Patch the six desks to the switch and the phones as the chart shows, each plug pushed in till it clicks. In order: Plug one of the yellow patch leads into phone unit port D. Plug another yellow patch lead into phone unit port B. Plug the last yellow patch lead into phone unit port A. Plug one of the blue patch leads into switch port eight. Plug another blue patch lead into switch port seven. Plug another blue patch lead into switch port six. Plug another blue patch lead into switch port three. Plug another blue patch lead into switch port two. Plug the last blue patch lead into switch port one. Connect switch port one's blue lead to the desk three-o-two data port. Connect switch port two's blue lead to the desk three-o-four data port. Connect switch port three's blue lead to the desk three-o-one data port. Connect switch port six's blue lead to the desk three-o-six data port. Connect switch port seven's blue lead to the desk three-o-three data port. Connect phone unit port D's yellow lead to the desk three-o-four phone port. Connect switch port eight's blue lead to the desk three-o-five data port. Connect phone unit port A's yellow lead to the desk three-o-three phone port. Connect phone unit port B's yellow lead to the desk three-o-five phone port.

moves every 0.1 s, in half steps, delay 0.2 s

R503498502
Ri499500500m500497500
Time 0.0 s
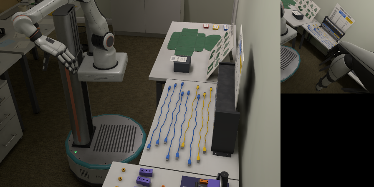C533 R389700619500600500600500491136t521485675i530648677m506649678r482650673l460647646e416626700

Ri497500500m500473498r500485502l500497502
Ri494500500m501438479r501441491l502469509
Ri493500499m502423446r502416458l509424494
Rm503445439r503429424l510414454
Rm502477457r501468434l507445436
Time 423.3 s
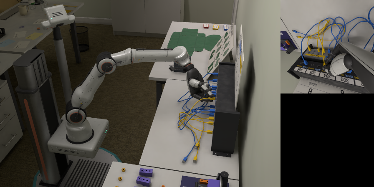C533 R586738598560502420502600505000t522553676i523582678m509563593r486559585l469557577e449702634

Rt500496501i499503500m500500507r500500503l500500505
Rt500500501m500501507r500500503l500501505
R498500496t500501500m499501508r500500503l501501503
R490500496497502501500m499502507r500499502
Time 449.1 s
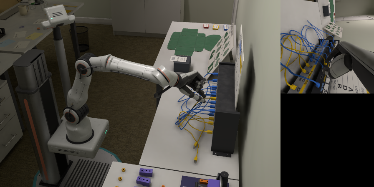C533 R571731589574564482524500597013t521542676i522590678m509562605r486557594l469556585e428692611

R405492504517530511500
R407496505519532512500i500501500
R411498503520532510500
R417498500520532510500
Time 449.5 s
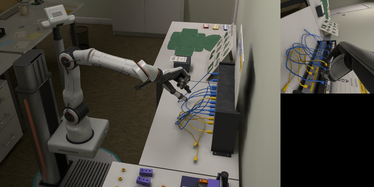C533 R550728591567570476542491590027t521533676i521599678m509562605r486557594l469556585e407687621

R428502494520532510500
R444506491519532512500
R460512484519532512500
R474516481520534510500
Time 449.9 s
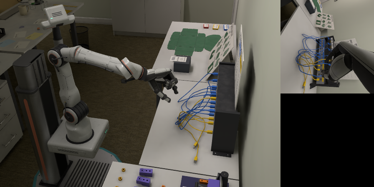C533 R533729590557577472563481575027t521533676i522600678m509562605r486557594l469556585e390687630

R489520476520534510500
R501522472518532509500
R509526468518532509500
R511528467518532509500
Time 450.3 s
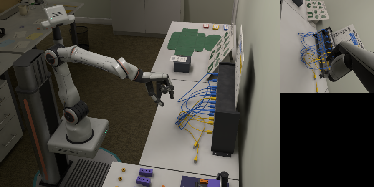C533 R527733586543586472581477554027t521533676i522600678m509562605r486557594l469556585e385688633

R510526469516532508500
R511526467516534508500
R511526467516532508500
R510528469516532508500
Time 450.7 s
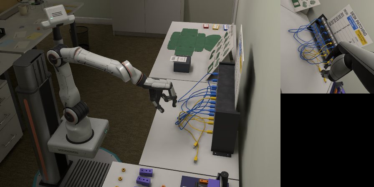C533 R529739579531592476593477529027t521533676i522600678m509562605r486557594l469556585e389687630

R511528467516532508500
R511526467519532507500
R511528467519532507500
R514530466516534508500
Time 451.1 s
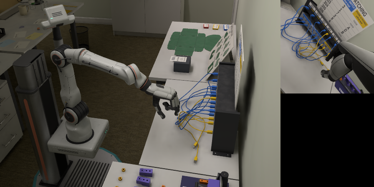C533 R531746572520597483598481502027t521533676i522600678m509562605r486557594l469556585e394687627

R528536463516532508500
R545546460516530508500
R565556458515526507500
R581558462511522505500
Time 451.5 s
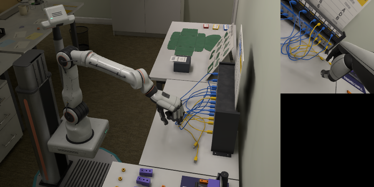C533 R535753565510599494596488476027t521533676i522600678m509562605r486557594l469556585e403687622

R589558464508518503500
R587556468506516502500
R569546473504512500500
R548530481503508499500
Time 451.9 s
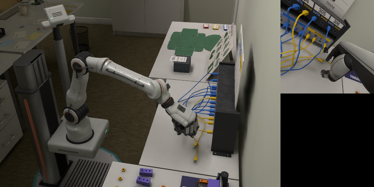C533 R552766557505600502591496460027t521533676i522600678m509562605r486557594l469556585e423691612

R525512490
hold
hold
R499498502
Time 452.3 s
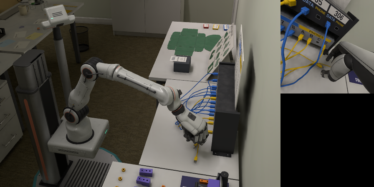C533 R561772553504600504589498455027t521533676i522600678m509562605r486557594l469556585e435696607

R499500502t500503500i500497500
R495506497500502500500t500508500i500491500
R491510492500504500500t500512500i500488500
R489514488498506499500t500511500i500487500
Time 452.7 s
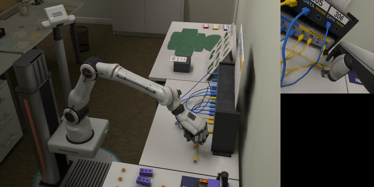C533 R561772553505600504589497455025t521534676i522599678m509562605r486557594l469556585e435696607

R487514487498506499500t500510500i501489500
R489512488498506499500t500508500i501494500
R490512489500506500500t500503500i501496500
Rt500503500
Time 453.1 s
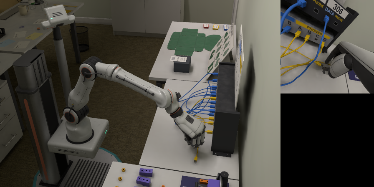C533 R559776551505600503587497451004t521548677i522583679m509562605r486557594l469556585e434695607

R497502498t501503499i501494498m500500499r500500499l501500499
R497506501t500501500i500499500m499500500r499500500l501500500
R497512501t500501500r499500500
R497512501i499503501m500500501r500500501
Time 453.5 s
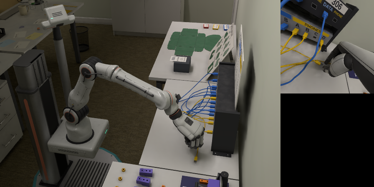C533 R559777549505600503586497450000t522552676i523579678m509562605r486557593l470556584e434695607

R498508499
R498506499
R500506500
hold
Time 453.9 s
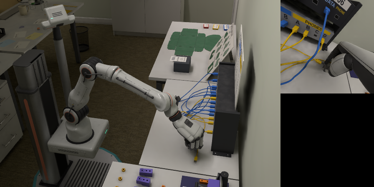C533 R558780549505600503586497450000t521552676i523581678m509562605r486557594l470556585e434696607

hold
R497500501
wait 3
R497504501
Rt500499501
hold
hold
Rt499498500
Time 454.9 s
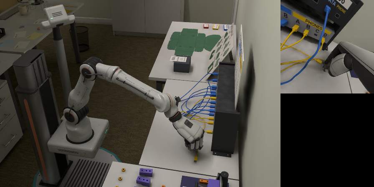C533 R558781549505600503586497450000t522553677i523581678m509562605r486557594l470556585e434696606

Rt499496500i500502500
R500500500t499489500i499507500
R497498501t499487500i499508500
R499496502t499487500
R501498503t500491500
R501498506t501498500
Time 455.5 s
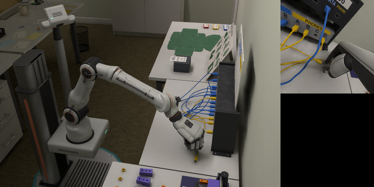C533 R558781549505600503586497450007t521546676i522586678m509562606r486557594l470556585e434696606

R502498508t501503501
R505498510t501504501
R508498514t501504501
R508498517t501503500
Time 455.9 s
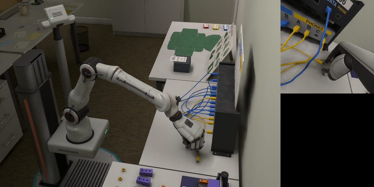C533 R559781550505600503586497450015t521539676i522589678m509562606r486557594l470556585e434696607

R508498517t501503500
R506500516
R505500515
R506498513t500500499
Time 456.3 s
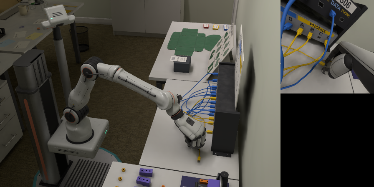C533 R561780553505600503586497450010t522544677i522589678m509562606r486557594l470556585e435696608

R507498511
R505500508t500499500
R501502506
hold
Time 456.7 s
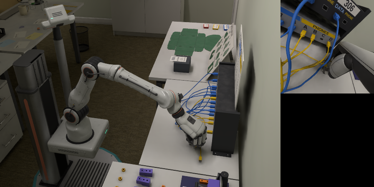C533 R563780556505600503586497450009t522545676i522589678m509562606r486557594l470556585e436696608

R499504502t500499500
Rt500498500
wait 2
Rt500501501i500496500
Rt500504501i500494500
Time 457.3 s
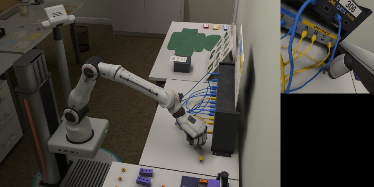C533 R563781557505600503586497450010t521545676i522589678m509562606r486557594l470556585e436696608

Ri501494500
Rt501506500i501494500
Rt501508499i501494500
Rt500508499i500494500
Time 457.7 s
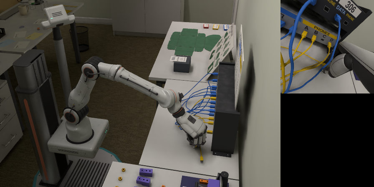C533 R563780557505600503586497450005t521546677i522583679m509562606r486557594l470556585e436696608

Rt500503499i500498499
Rt500508497i501492497m500500498r500500498l500500498
Rt501515495i502486494m500499495r500500496l500500496
Rt502520494i503481493r500500496l501500496
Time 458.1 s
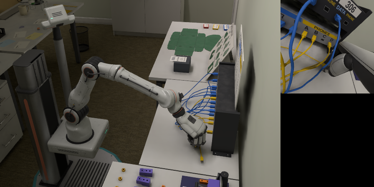C533 R563780557505600503586497450000t521550677i523580679m509562606r486557594l470556585e436696608

Rm500500495r500500496l501501496
Rm500500495r500500496l501501496
Rr500500496
Rm500500496r500501496l500501497
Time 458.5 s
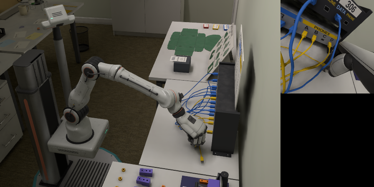C533 R563781557505600503586497450000t521551677i523579678m509562600r486557589l470556580e436696608

Rm500500496r500501496l500501497
R498502499
R498492499m500500496r499501496l500501497
R496480500
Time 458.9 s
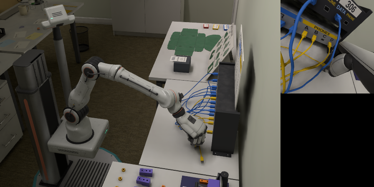C533 R563781557505600503586497450000t521551677i523579678m509562594r486558584l470558576e436696608

R488466497498494499500m500501497r499502497l500501498
R478458493498486499500
R464464489500476500500m500502498r500502499
R452476486502468501500
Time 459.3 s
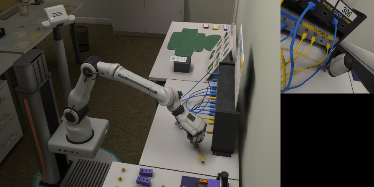C533 R562776557505600502588497452000t521551677i523579678m509562591r486559580l469559573e435696609

R446482485502464501500
R444484484500464500500
R442492480500464500500
R441504477502462501500
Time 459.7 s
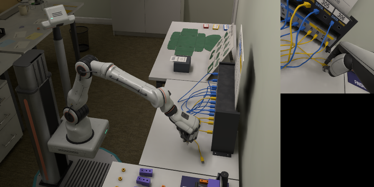C533 R552771554504600503597497474000t521551677i523579678m509564590r486560580l469559573e429693608

R442516475502464501500
R444524476502468501500
R459532483503476502500
R476534489503486502500
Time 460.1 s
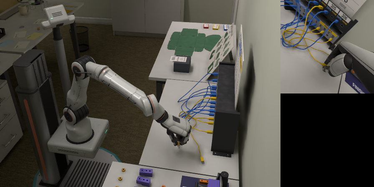C533 R539773549503600503600497501000t521551677i523579678m509564590r486560580l469559573e425693605

R489530495
R496520500
R499510502
hold
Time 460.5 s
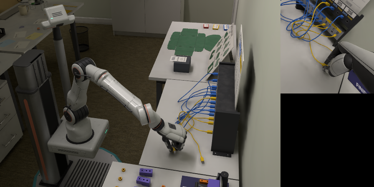C533 R535779547502600505599497510000t521551677i523579678m509564590r486560580l469559573e425694602

hold
R497498501
Rt501514496i502486496r500501499
Rt501505499i501495499
Rt500499500i500501500r500499500
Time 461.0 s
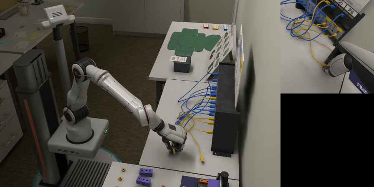C533 R535780547502600505599497510000t521551677i523579678m509564590r486560580l469559573e426694602

Rt500499500r500499500
Rt500498499i500502499
Rt500498499i500502499
Rt500495500i499506500m500499503r500500502l500499502
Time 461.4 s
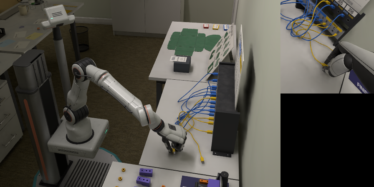C533 R535780547502600505599498510002t521549677i523581679m509564589r486560580l469559573e426694602

Rt500493500i498509500m500501505r500499502l501498505
Rt501495500i499507500m500500507r500498508l500498504
Rt501499500i500503500m500499505l501498508
Rm499496507
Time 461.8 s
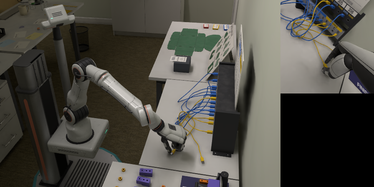C533 R535780547502600505599498510011t521543677i522588678m509564593r486559582l469557576e426694602

Rt500501500m499497506r500500503l501499506
Rm499500507r500500503
Rm500500503r500500503
Rm500501503r500500503
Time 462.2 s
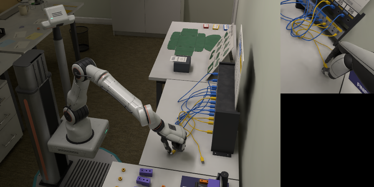C533 R535780547502600505599498510010t522544677i522590678m509560601r486557589l470556583e426694602

R499496502r500500503
R499482502i499500500
R499470502497500501500t500497500i499503500
R500468504488508504500t500492500i499508500
R501474510480516506500t500490500i500510500
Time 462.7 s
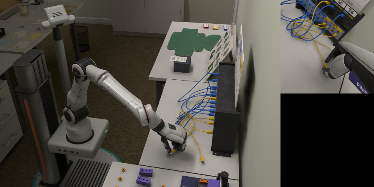C533 R535779547502600505599498510011t521544676i522589678m509562605r486557593l470555584e425694602

R503478514474520507500
R503484514471520508500
R506484513469522508500
R506486513469522508500
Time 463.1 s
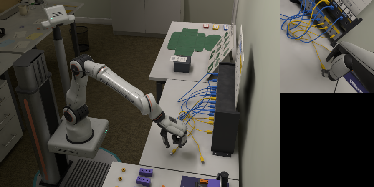C533 R535774548498600493600502500025t521534677i522599678m509562605r486557594l470555584e422691608

R506488513469522508500
R504490512470520510500
R505494510470520510500
R505498510469522508500
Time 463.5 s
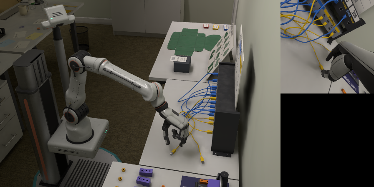C533 R536771549488595472598507482026t521533676i522600678m509562605r486557594l470555584e419689614

R507504511469522508500
R507506511470522510500
R506510509469522511500
R506510509469522511500
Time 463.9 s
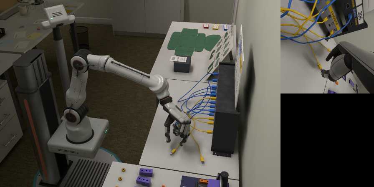C533 R537770551477587456593507465026t521533676i522600678m509562605r486557594l470555584e422690617

R506512509469522511500
R505512508470520510500
R504508505476516508500
R502506504484512506500
